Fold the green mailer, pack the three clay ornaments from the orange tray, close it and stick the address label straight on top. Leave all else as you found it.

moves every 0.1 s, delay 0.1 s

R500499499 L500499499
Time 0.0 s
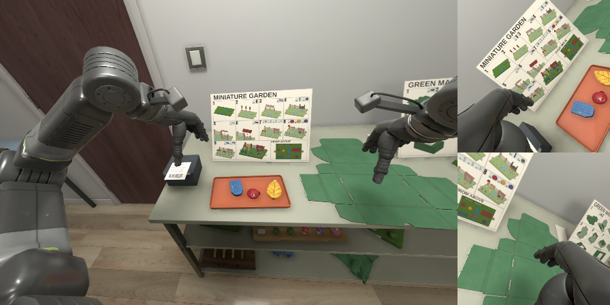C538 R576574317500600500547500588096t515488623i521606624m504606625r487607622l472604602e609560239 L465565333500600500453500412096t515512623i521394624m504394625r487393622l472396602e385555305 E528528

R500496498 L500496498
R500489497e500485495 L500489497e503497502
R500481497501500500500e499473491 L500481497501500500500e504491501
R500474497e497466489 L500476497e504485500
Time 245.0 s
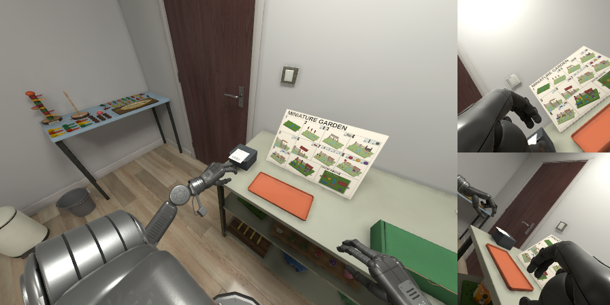C540 R572629281481574564479433571036t515521624i524572625m507573625r490540566l479539559e570632163 L492628362560560553454580462026t515474624i524433626m506433625r490460566l478461560e417636263 E538538

L488507542503485496500
L502512544503489497500
L513515538502494498500
L517513528502498499500
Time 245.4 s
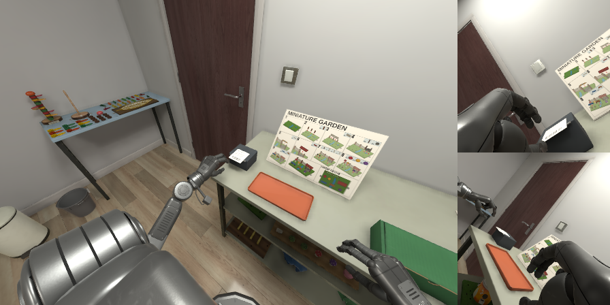C540 R572629281481574564479433571036t515521624i524572625m507573625r490540566l479539559e570632163 L489631380552555566467584457026t515474624i524433626m506433625r490460566l478461560e427640271 E538538

L512508515
hold
hold
hold
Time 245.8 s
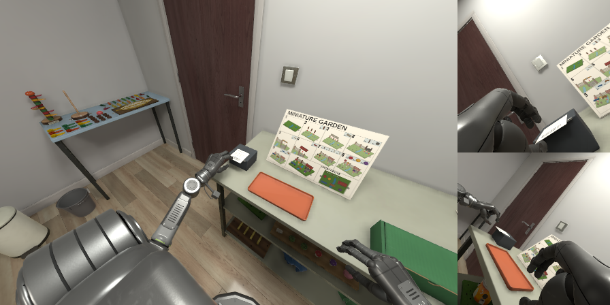C540 R572629281481574564479433571036t515521624i524572625m507573625r490540566l479539559e569632163 L492634385552553567467585458026t515474624i524433626m506433625r490460566l478461560e429640274 E538538

hold
hold
L501501501
L502501501
hold
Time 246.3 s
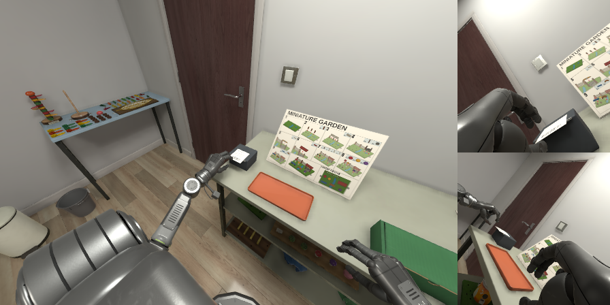C540 R572629281481574564479433571036t515521624i524572625m507573625r490540566l479539559e569632163 L493634385552553567467585458026t515474624i524433626m506433625r490460566l478461560e429640274 E538538

hold
hold
L506506509502500498500e518505503
L512512516504500497500e537508506
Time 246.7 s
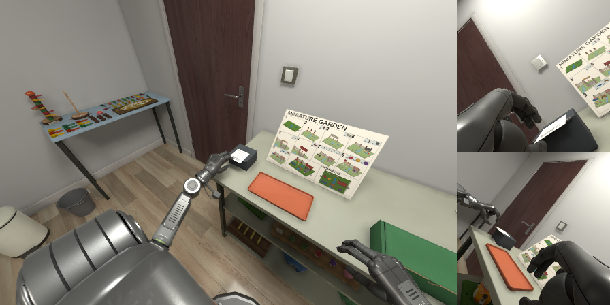C540 R572629281481574564479433571036t515521624i524572625m507573625r490540566l479539559e570632163 L494635387552552567468585459026t515474624i524433626m506433625r490460566l478461560e432641275 E538538

L516511519504500497500e540507509
L515508518503500498500e533503511
L513505516e523500513
L511503514e514498513
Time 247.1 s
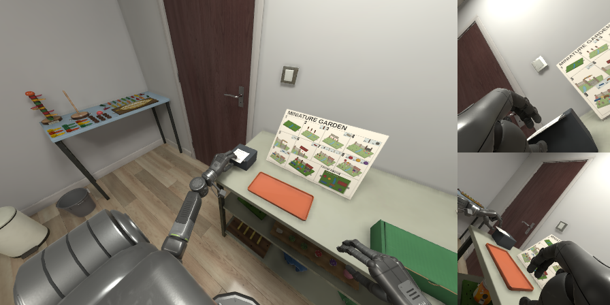C540 R572629281481574564479433571036t515521624i524572625m507573625r490540566l479539559e569632163 L500639394554547569471588463026t515474624i524433626m506433625r490460566l478461560e446643279 E538538

L506501509e506499508
Le502500503
hold
hold
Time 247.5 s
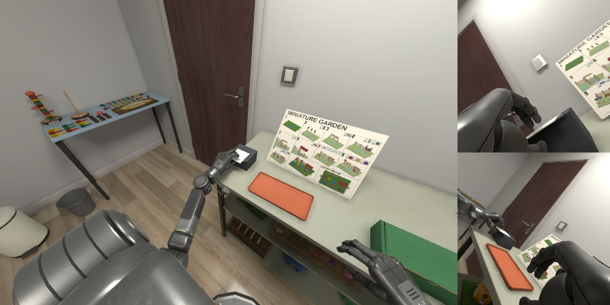C540 R572629281481574564479433571036t515521624i524572625m507573625r490540566l479539559e569632163 L501639396554547569471588463026t515474624i524433626m506433625r490460566l478461560e448642281 E538538

L501500500
hold
Lt500495500i500506500m500505500
hold
Li500506500m500505500
Lt500496500i500506500m500505500
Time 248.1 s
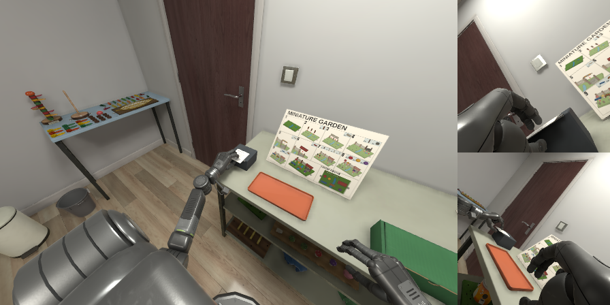C540 R572629281481574564479433571036t515521624i524572625m507573625r490540566l479539559e569632163 L501639396554547569471588463017t515470624i524438626m506437625r490460566l478461560e448642281 E538538

Li500506500m500505500
Lt500496500i500506499m500506499
Lt500496500i500507499m500506499
Lt500496500i500501499m500505500
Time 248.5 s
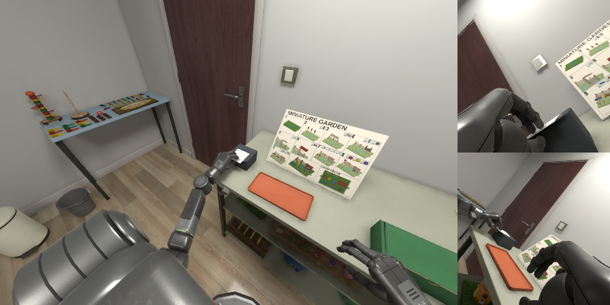C540 R572629281481574564479433571036t515521624i524572625m507573625r490540566l479539559e569632163 L501639396554547569471588463007t515466624i524444626m506443625r490460566l478461560e448642281 E538538

Lt500496500m500499500
L500501500500500500500t499496500
Lt500495500
Lt500498500i500499500m500501500
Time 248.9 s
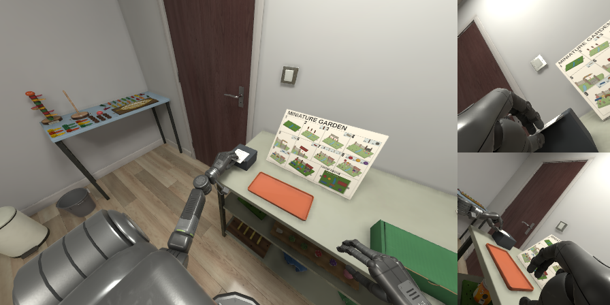C540 R572629281481574564479433571036t515521624i524572625m507573625r490540566l479539559e569632163 L501639396554547570471588463003t515461624i524444625m506443625r490460566l478461560e448642281 E538538

Lt501496498i499503499m500504498r500500499l501500499
Lt501492496i499506498m499507497r500500497l501500497
Lt501488495i498508497m499508496
Lt501490496r500500497l501500497
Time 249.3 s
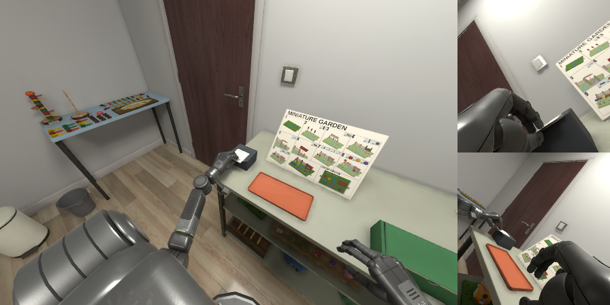C540 R572629281481574564479433571036t515521624i524572625m507573625r490540566l479539559e569632163 L501639396554547570471588463000t515458623i524445625m506444625r490460564l479461558e448642281 E538538

Lt501491497m500507497r500500497l501499497
Li499506498r500500497
Lr500500497l500500498
Lr500500497l500500498
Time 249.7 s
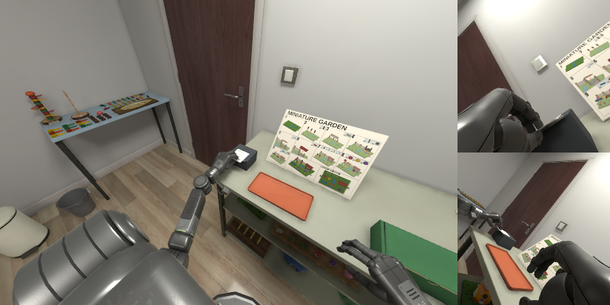C540 R572629281481574564479433571036t515521624i524572625m507573625r490540566l479539559e569632163 L501639396554547570471588463000t515458623i523445625m506444625r490460561l479460555e448642281 E538538

L500499500l500500498e494499501
L499495499r500499498l500499498e487499501
L498490498e482498502
L496484496e478497502
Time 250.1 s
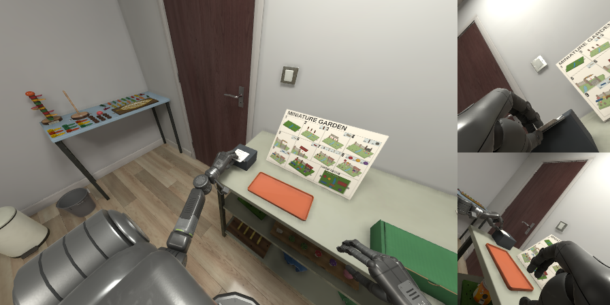C540 R572629281481574564479433571036t515521624i524572625m507573625r490540566l479539559e569632163 L501638396554547570471588463000t515457623i523446625m506446624r490460558l479460552e444642281 E538538

L495478495i499506498r499499499l500499499e473495504
L497477495e470493507
L498478496e467490510
L498479497t501491497r500498499l500499500e467488511
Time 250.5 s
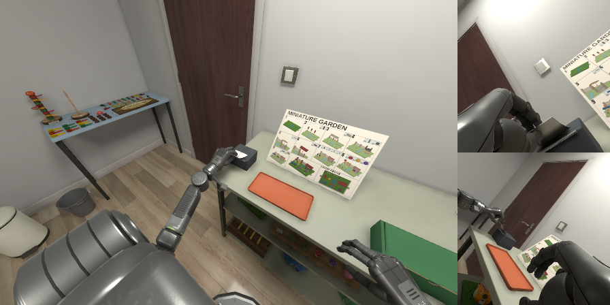C540 R572629281481574564479433571036t515521624i524572625m507573625r490540566l479539559e570632163 L500629394554547570471588463000t515457623i523446625m506446624r490459557l478459551e432639285 E538538

L498483498e478491508
Le491496503
L501497499
hold
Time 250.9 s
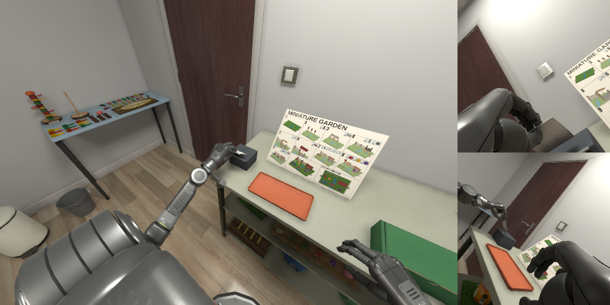C540 R572629281481574564479433571036t515521624i524572625m507573625r490540566l479539559e570632163 L499624393554547570471588463000t515457623i523446625m506446624r490457556l478458551e426636286 E538538

hold
hold
R512500491500498500500 L508500488500502500500
R524500481500497500500 L515500474500504500500
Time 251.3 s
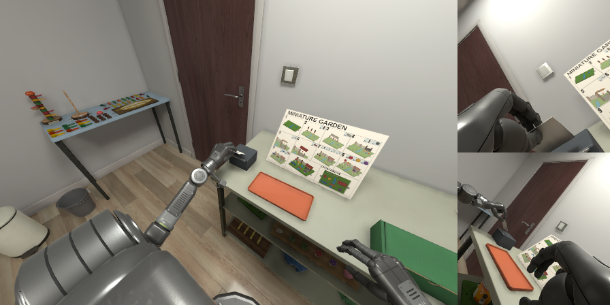C540 R573629281481574564479433571036t515521624i524572625m507573625r490540566l479539559e571631162 L499624392554547570471588463000t515457623i523446625m506446624r490457556l478458551e426637285 E538538

R533500473500496500500 L520499466500506500500
R536500470500495500500 L521498463500507500500
R531499474500496501500 L521499463500507500500
R524500481500497501500 L521500464500506500500
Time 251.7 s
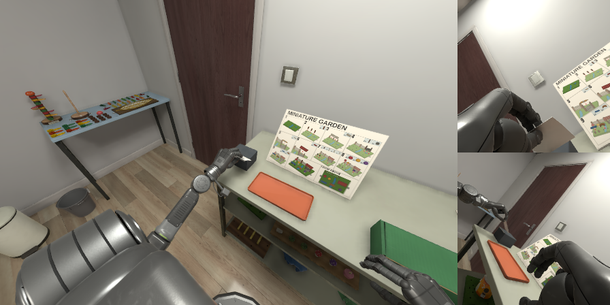C540 R586629269477574563474433570036t515521624i524572625m507573625r490540566l479539559e574625155 L507623378560547565468588466000t515457623i523446625m506446624r490457556l478458551e427639277 E538538

R514500490 L522500464500506500500
L522500464500507500500e506504478
L521499464500507500500e505502480
L520499464500507500500e502501481
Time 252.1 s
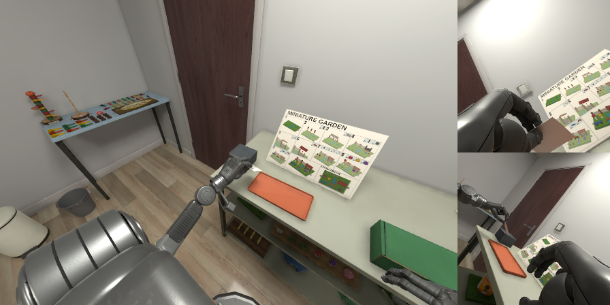C540 R591629265475574563473433569036t515521624i524572625m507573625r490540566l479539559e575624155 L516624362566547559465588469000t515457623i523446625m506446624r490457556l478458551e429641267 E538538

R500500501 L521500464499507500500e495499487
L521500465499506500500e493498490
L521499465500506500500
L521499464500507499500
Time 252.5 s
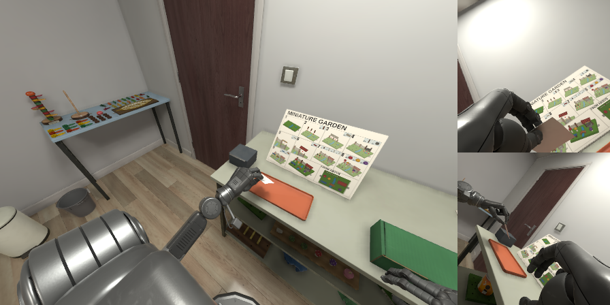C540 R591629265475574563473433569036t515521624i524572625m507573625r490540566l479539559e575625155 L525623346571547553462588472000t515457623i523446625m506446624r490457556l478458551e428641261 E538538

L521500464500507500500
L521500464500507500500
L521500464500507500500
L520500465500507500500
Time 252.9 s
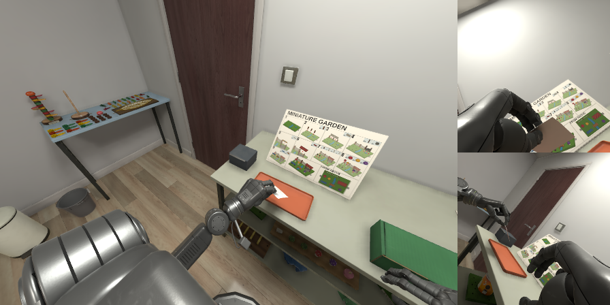C540 R591629265475574563473433569036t515521624i524572625m507573625r490540566l479539559e575625155 L534623329575547546460588476000t515457623i523446625m506446624r490457556l478458551e429640255 E538538

L518499468500506500500
L515500474499505500500
L510500485
hold
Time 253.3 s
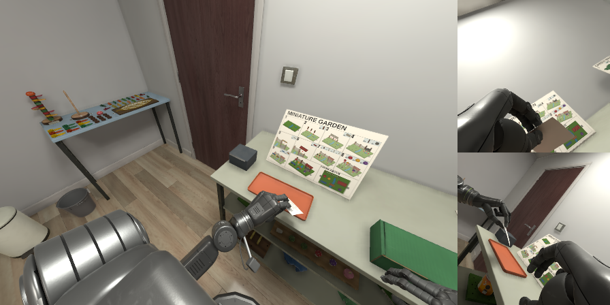C540 R591629265475574563473433569036t515521624i524572625m507573625r490540566l479539559e575625155 L541623316579547540458588479000t515457623i523446625m506446624r490457556l478458551e431640250 E538538

hold
hold
hold
hold
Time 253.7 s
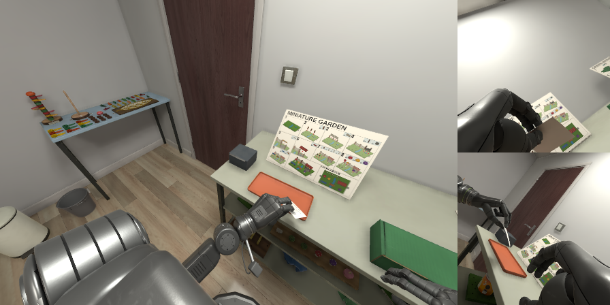C540 R591629265475574563473433569036t515521624i524572625m507573625r490540566l479539559e575625155 L541623316579547539458588479000t515457623i523446625m506446624r490457556l478458551e431640250 E538538

R500500502 L499499502
hold
L499500502
R500499502
hold
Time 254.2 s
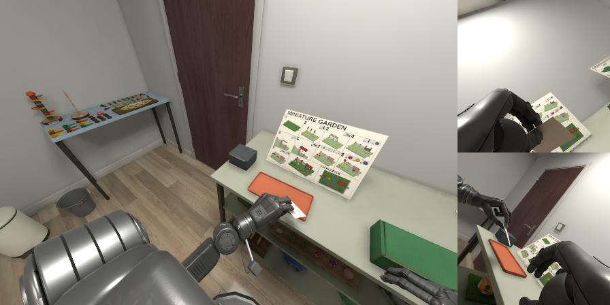C540 R591629266475574563473433569036t515521624i524572625m507573625r490540566l479539559e575625155 L541623316579547539458588479000t515457623i523446625m506446624r490457556l478458551e431640251 E538538

hold
B500496500
B501488501
B502479502
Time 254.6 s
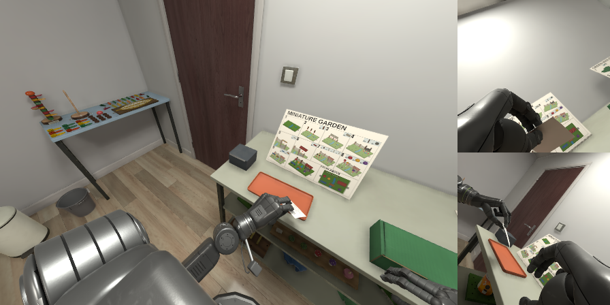C540 R591628265476574562473433569036t515521624i524572625m507573625r490540566l479539559e576625154 L541623316579547539458588479000t515457623i523446625m506446624r490457556l478458551e432640250 E538538

B503471502
B503463502
B504457503
B504451504
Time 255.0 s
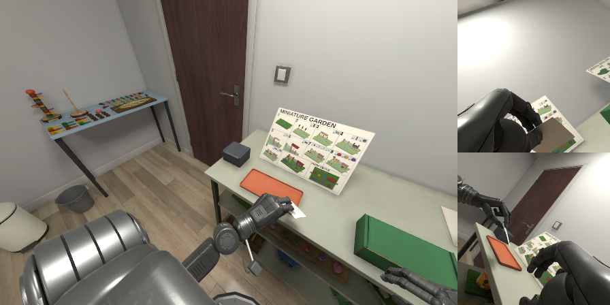C540 R591629266476574563473433569036t515521624i524572625m507573625r490540566l479539559e575625155 L541623316579547539458588479000t515457623i523446625m506446624r490457556l478458551e432640250 E538538

B505446504
B505441504
B505440504
B505438504
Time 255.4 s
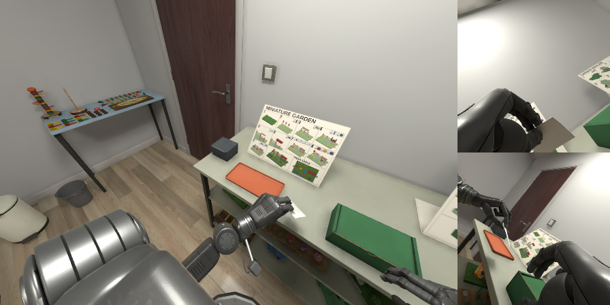C540 R591629266475574563473433569036t515521624i524572625m507573625r490540566l479539559e575625155 L541623316579547539458588479000t515457623i523446625m506446624r490457556l478458551e431640251 E538538

Lt500492497i499507497m499505498 B506436504
B506437504
B505439504
B505442504
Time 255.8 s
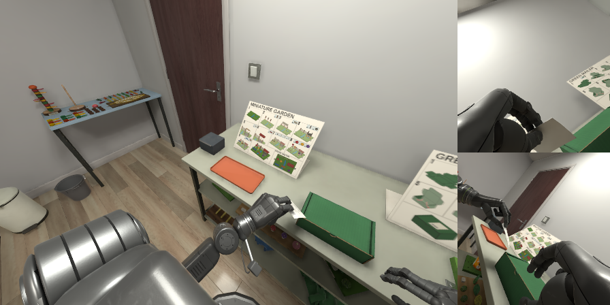C540 R590629266475574563473433569036t515521624i524572625m507573625r490540566l479539559e574625155 L541623316579547539458588479000t515458623i524447624m506446625r490457556l478458551e431640251 E538538

Li498505498 B505447504
B505451504
B504457503
B503463502
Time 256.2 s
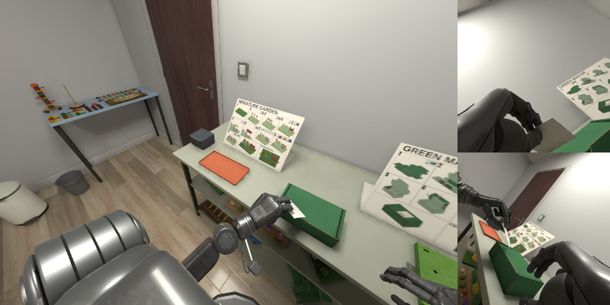C540 R590629266475574563473433569036t515521624i524572625m507573625r490540566l479539559e574625156 L541623316579547539458588479000t515458623i523447624m506446625r490457556l478458551e430640251 E538538

B502471502
B502479502
B501489501
hold
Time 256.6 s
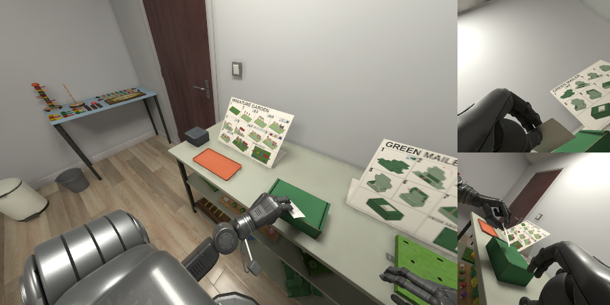C540 R590629266475574563473433569036t515521624i524572625m507573625r490540566l479539559e574625156 L540623316579547539458588479000t515458623i523447624m506446625r490457556l478458551e429640252 E538538

hold
hold
hold
hold
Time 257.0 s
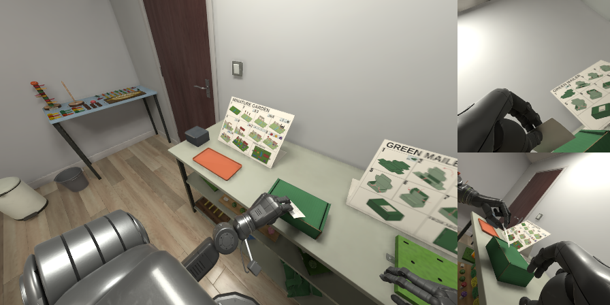C540 R591629266476574563473433569036t515521624i524572625m507573625r490540566l479539559e575625155 L541623316579547539458588479000t515458623i523447624m506446625r490457556l478458551e431640250 E538538

hold
hold
hold
hold
